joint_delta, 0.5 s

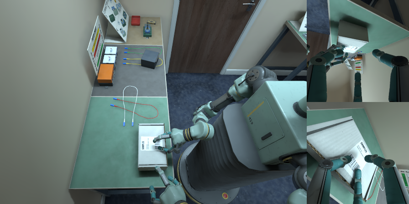R joints 26 2 -48 125 25 -127 146, 505 -14 956, 82 1 -57, 29 -87 40, 38, tips 0 -26 146, 24 14 147, -23 14 146. L joints 55 56 -46 113 111 -74 -59, 514 172 1045, 33 -68 -66, 66 66 -35, 80, tips 0 48 147, 42 -24 147, -41 -24 147. Torso joints 401. Base. Camera 577 277 1774, -5 -55 -83, -100 3 4

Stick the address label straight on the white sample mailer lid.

R500498502496503494496519t500481502i508504500m488504500 L501497499496500499499501t500500500i500500500m500500500 B500500500
